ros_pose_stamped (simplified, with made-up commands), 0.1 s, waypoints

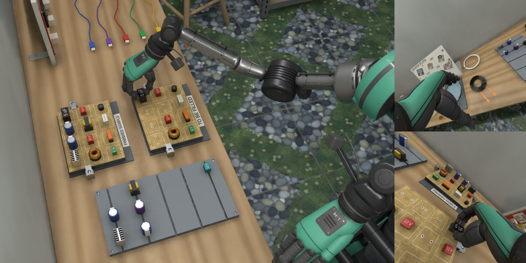R 529 -653 51, 0 0 -100, 99 -13 0, 15, tips 16 31 124, 24 62 125, 6 61 125, -10 43 56, -22 42 51. L 491 10 277, 0 0 -100, -100 0 0, 96, tips 15 12 123, 21 -106 124, 4 -106 125, -13 -107 122, -28 -104 102. Base. Camera 832 210 1104, -29 -51 -81, -87 49 1
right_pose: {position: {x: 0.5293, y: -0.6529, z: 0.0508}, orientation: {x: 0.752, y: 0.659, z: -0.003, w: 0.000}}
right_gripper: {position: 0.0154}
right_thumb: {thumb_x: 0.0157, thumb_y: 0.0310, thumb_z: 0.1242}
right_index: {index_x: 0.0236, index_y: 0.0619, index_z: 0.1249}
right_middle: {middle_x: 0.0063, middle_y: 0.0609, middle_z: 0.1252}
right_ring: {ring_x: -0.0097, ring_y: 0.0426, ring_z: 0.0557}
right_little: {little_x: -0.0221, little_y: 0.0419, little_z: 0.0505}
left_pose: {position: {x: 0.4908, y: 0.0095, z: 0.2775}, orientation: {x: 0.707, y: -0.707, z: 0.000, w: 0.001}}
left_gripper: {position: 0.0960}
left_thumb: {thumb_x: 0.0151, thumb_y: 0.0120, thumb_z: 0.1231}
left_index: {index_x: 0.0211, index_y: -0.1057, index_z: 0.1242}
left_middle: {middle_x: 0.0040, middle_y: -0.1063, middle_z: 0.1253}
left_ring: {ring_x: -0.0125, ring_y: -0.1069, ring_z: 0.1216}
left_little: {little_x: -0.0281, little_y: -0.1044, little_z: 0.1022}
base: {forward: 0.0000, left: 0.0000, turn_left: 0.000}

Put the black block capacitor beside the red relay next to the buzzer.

right_pose: {position: {x: 0.5293, y: -0.6527, z: 0.0519}, orientation: {x: 0.754, y: 0.656, z: -0.003, w: 0.001}}
right_gripper: {position: 0.0180}
right_thumb: {thumb_x: 0.0157, thumb_y: 0.0300, thumb_z: 0.1242}
right_index: {index_x: 0.0236, index_y: 0.0639, index_z: 0.1247}
right_middle: {middle_x: 0.0063, middle_y: 0.0619, middle_z: 0.1252}
right_ring: {ring_x: -0.0099, ring_y: 0.0417, ring_z: 0.0569}
right_little: {little_x: -0.0216, little_y: 0.0415, little_z: 0.0507}
left_pose: {position: {x: 0.4906, y: 0.0098, z: 0.2776}, orientation: {x: 0.707, y: -0.707, z: 0.000, w: 0.000}}
base: {forward: 0.0000, left: 0.0001, turn_left: 0.000}
